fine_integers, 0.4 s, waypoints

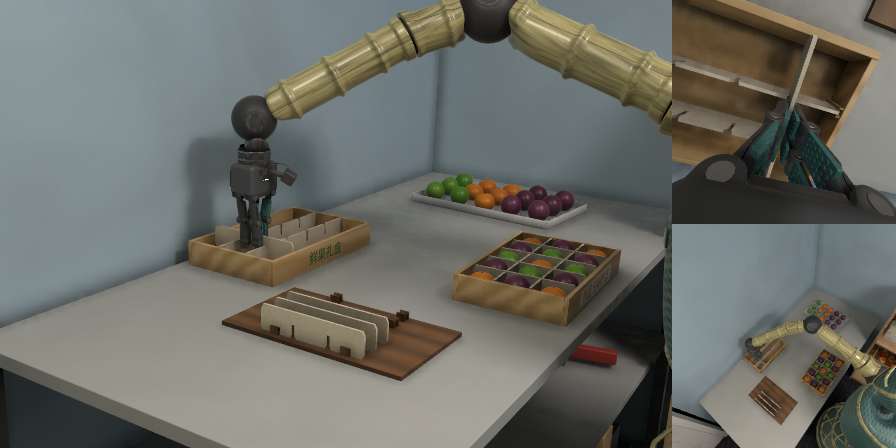R 939 -110 843, 0 0 -100, 22 97 0, 3. Base. Camera 255 1309 1321, 33 -90 -28, -94 -35 3
93935,-11003,84267,3528,31216,-36,310,0,0,0

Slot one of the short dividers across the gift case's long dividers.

93951,-11029,82432,3528,31205,-37,1710,0,0,-1
